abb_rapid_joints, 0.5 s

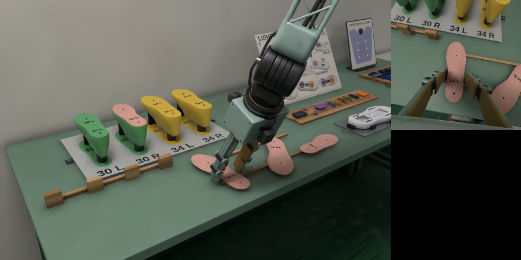R joints 42 34 125 -79 17 121, 493 -545 37, 2 -41 -91, -100 -5 0, 70. Torso joints 27. Camera 1027 97 570, -49 -75 -45, -83 55 0
MoveAbsJ [41.7,34.0,125.0,-79.0,17.4,121.5], vmax, fine, tool0;
g_MoveTo 70.5;
Set_torso [27.1];

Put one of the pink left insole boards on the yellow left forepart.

MoveAbsJ [41.9,34.2,125.0,-79.3,16.9,121.7], vmax, fine, tool0;
g_MoveTo 47.4;
